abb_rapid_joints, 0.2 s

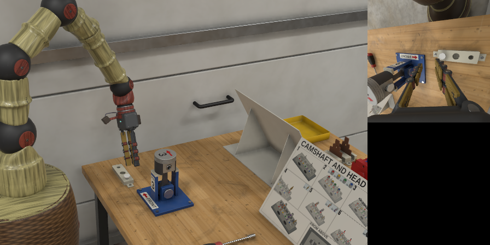R joints -24 4 42 102 -29 45 45, 452 85 103, 0 -37 -93, -4 93 -37, 37. Torso joints 260. Base. Camera -174 -1505 1092, 42 80 -44, 89 -45 2
MoveAbsJ [-23.9,3.7,41.9,102.4,-28.7,44.8,44.8], vmax, fine, tool0;
g_MoveTo 37.3;
Set_torso [259.8];
Set_base [0.0,0.0,0.0];

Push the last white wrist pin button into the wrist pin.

MoveAbsJ [-21.3,2.2,42.6,104.2,-22.5,38.7,44.7], vmax, fine, tool0;
Set_torso [263.4];
Set_base [0.0,-0.1,0.0];
